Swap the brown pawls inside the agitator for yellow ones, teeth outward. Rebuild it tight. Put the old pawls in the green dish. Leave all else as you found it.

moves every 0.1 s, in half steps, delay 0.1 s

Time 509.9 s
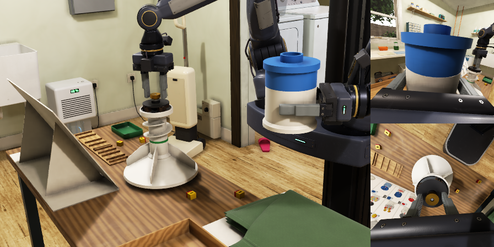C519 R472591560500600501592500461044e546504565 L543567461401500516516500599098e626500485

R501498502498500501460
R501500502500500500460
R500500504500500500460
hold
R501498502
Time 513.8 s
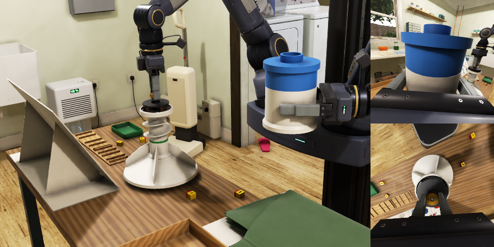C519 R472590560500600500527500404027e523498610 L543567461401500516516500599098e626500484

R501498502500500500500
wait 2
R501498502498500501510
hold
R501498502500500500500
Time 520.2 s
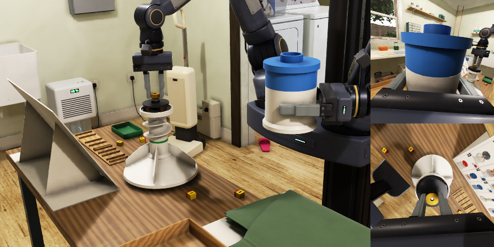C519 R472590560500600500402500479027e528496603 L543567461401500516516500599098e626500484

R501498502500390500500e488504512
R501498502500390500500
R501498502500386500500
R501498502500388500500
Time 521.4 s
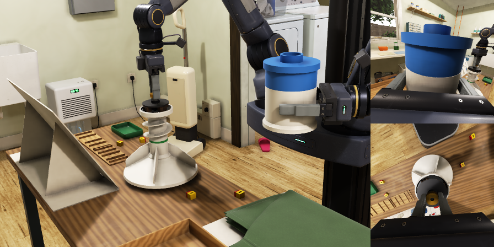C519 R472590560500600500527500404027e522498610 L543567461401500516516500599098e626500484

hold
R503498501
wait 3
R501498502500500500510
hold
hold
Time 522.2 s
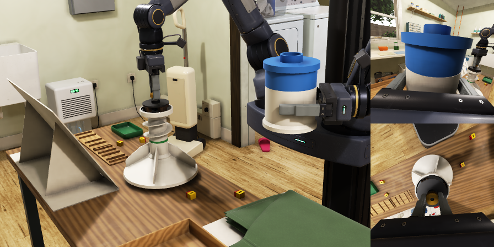C519 R472590560500600500527500404030e522498610 L543567461401500516516500599098e626500484

hold
R501498502500524500500
R501498502500568500500
R501500502500598500500
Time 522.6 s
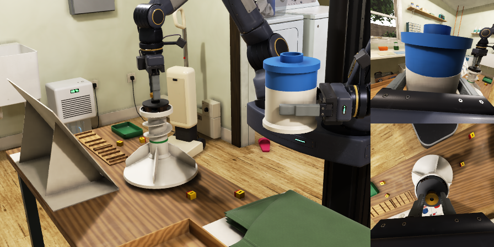C519 R472590560500600501513500401037e523498609 L543567461401500516516500599098e626500484

R503500501498608501500e515494479
R502498503498612501500
R502498503500610500500
R501498502500610500500
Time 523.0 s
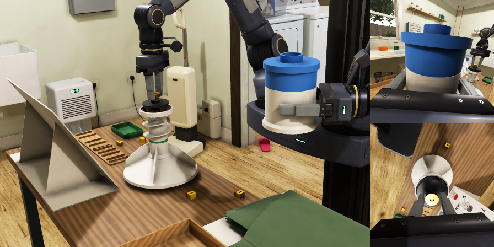C519 R473590560500600500438500422037e526496605 L543567461401500516516500599098e626500484

R500498500500610500500
R501498502500610500500
R502500503500610500500e516496472
R502500503500612500500
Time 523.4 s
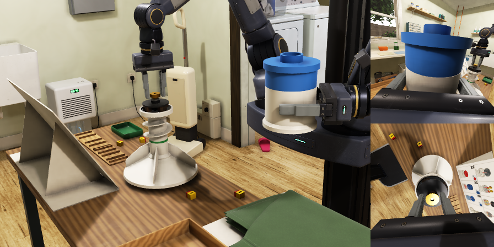C519 R472590560500600500400500494037e529495601 L543567461401500516516500599098e626500484

R501498502500608500500
R501500502500608500500
R501500502500612500500
R501498502500610500500e517502466
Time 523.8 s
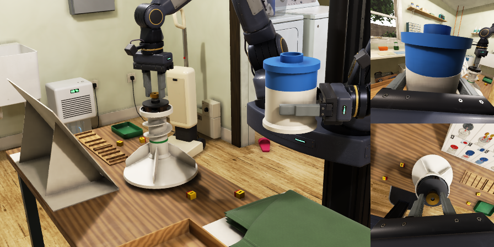C519 R472590560500600500427500568037e532495595 L543567461401500516516500599098e626500484

R501498502500610500500
R501498502500612500500
R502500503500610500500
R501500502498610501500e520506460
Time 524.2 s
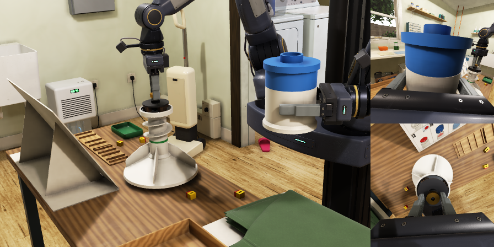C519 R472590559500600500500500600037e536496588 L543567460401500516516500599098e626500484

R501500502498612501500
R501498502500608500500
R502498503500610500500
R499498503500610500500
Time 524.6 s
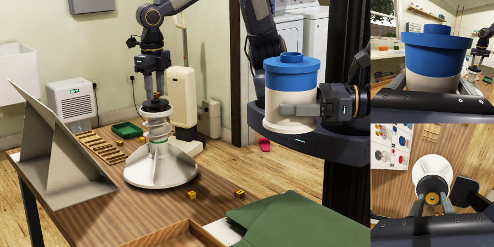C519 R472590559500600500574500568037e541498579 L543567460401500516516500599098e626500484

R501500502500612500500e518522449
R501500502500608500500
R502500503500610500500
R500498504498588501463
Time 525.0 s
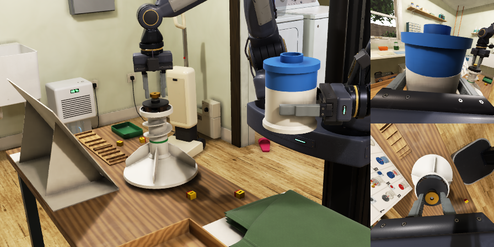C519 R472590559500600500600500492037e544502569 L543567460401500516516500599098e626500485

R501500502500548500500
R501500502500518500500
hold
hold
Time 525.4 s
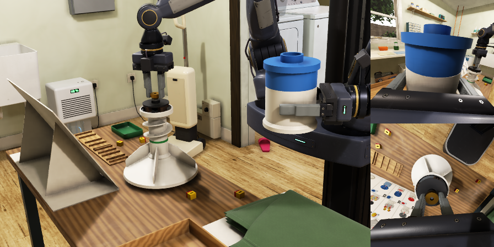C519 R472590559500600500592500460027e545504567 L543567460401500516516500599098e626500485

hold
hold
hold
R502498503500454500500e494492513
R502498503500408500500
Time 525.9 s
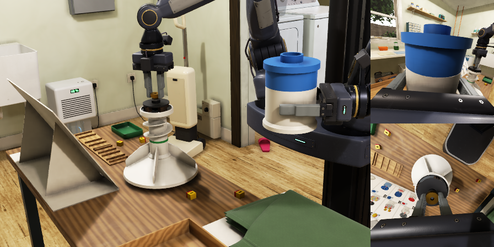C519 R472590559500600500596500472027e545503568 L543567460401500516516500599098e626500485

R500498504500388500500
R499498503500388500500
R499498503500390500500
R501498502499390498500
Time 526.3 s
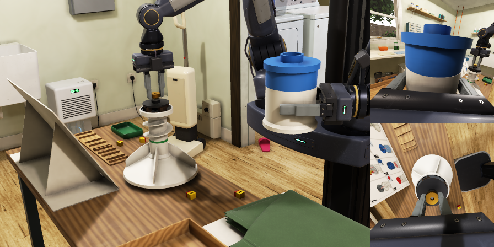C519 R472590560500600501586500552027e541498578 L543567460401500516516500599098e626500484

R501498502497388499500e480488540
R501498502497390499500
R501498502499388498500
R501498502499388498500
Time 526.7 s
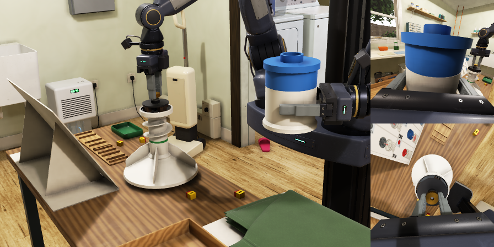C519 R472590560500600501519499598027e537496587 L543567460401500516516500599098e626500484

R501498502497390499500
R501498502497390499500
R501498502500390500500
R503498501500388500500
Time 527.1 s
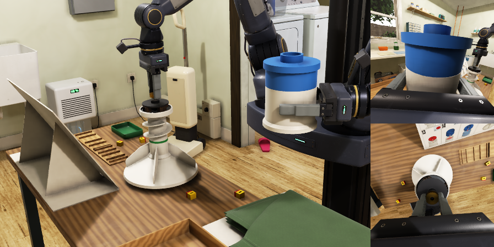C519 R472590560500600501440499580027e533495595 L543567461401500516516500599098e626500484

R503498501499392498500e486502523
R501498502499392498500
R501498502499388498500
R503498501499386498500
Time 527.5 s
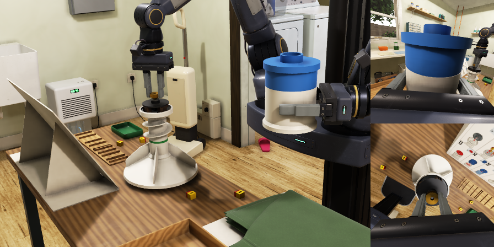C519 R472590560500600501401500511027e529496600 L543567461401500516516500599098e626500484

R503498501499388498500
R503498501499390498500
R501498502499390498500e488502514
R502498503499390498500
